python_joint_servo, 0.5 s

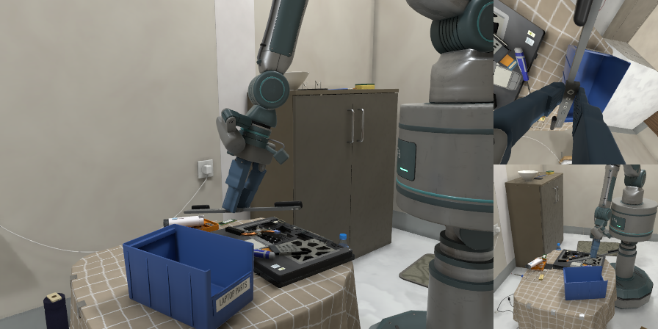R joints -23 52 111 6 -3 50, 562 223 197, 31 13 -94, 50 82 28, 20. Torso joints 118. Camera 421 968 420, 14 -97 -18, -99 -14 -3
arm.servo_j([-0.400, 0.915, 1.938, 0.104, -0.059, 0.867])
arm.gripper.move(0.020)
torso.move(0.118)

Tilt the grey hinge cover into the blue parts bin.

arm.servo_j([-0.514, 1.007, 1.670, -0.326, 0.151, 1.386])
arm.gripper.move(0.016)
